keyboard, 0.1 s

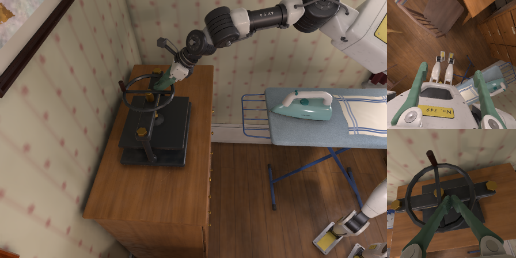R -159 634 688, -65 76 8, 12 0 99, 0. L 588 498 210, 0 100 0, -65 0 76, 124. Camera 877, -4 79 61, 100 5 0

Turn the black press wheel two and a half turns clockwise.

R> a3 r1 s14
